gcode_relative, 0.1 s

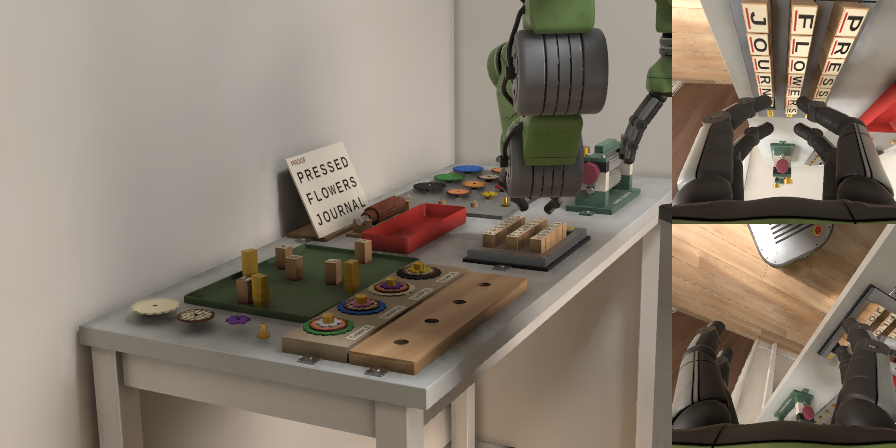R 341 -155 176, 0 0 -100, 34 94 0, 126, tips 18 -74 147, 18 74 147, -18 74 147, -18 -74 147. L 492 -1 87, 27 -29 -92, 73 69 0, 26, tips 18 21 146, 18 -21 146, -18 -20 147, -18 20 146. Base. Camera -1139 847 497, 93 -28 -24, -30 -95 -3

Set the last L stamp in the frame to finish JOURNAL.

T2 G91 G1 X-4.2 Y27.3 Z-0.4 A0.0 B0.3 C0.3 S26.2
